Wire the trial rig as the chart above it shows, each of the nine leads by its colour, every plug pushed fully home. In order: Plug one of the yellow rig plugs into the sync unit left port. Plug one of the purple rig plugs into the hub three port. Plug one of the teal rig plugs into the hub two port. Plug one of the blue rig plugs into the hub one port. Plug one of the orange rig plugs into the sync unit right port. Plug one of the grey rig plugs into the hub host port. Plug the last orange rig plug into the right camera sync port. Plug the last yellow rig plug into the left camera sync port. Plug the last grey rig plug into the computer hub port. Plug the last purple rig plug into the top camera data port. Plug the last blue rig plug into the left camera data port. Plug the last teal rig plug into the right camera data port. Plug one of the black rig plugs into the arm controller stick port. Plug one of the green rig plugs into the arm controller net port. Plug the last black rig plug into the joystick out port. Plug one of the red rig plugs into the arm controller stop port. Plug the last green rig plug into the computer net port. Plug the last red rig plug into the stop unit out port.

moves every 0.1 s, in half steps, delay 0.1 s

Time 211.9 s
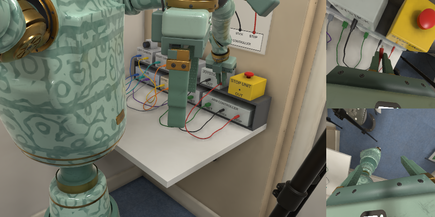C525 R508544338499600500479499402110e449497297 L569607530524592531579499439011e534515459

L549524464511528487500
L541520481510520489500
L532516494509514493500
L521510505506508496500
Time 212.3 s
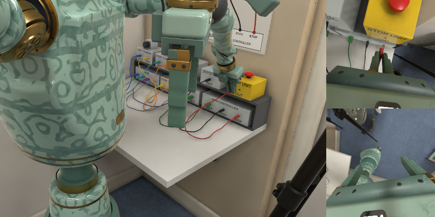C525 R508544338499600500479499402110e449497297 L578612525536587533568499427011e532523454

L512502508
L504500506
hold
hold
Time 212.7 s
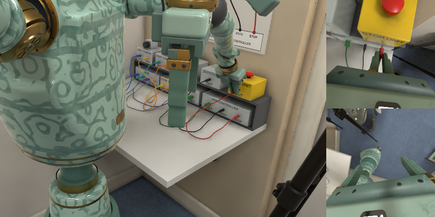C525 R508544338499600500479500402110e449497297 L579613526537587533567500426011e532525454

hold
hold
hold
L498498499
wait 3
L503500510
L507498517
L509498516
